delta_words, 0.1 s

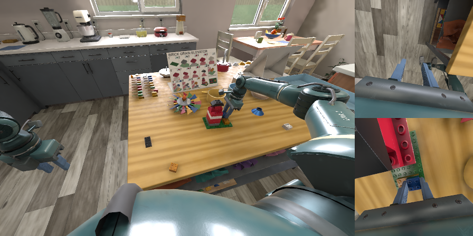R 291 488 546, -18 98 -2, -12 0 99, 30. L -409 407 181, -1 100 0, 98 1 18, 41. Base. Head -20 44. Camera 1338, 0 69 72, 100 0 0

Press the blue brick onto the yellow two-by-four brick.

R down 1 near 1 tipaway 0 close 29 L right 0 B500500500
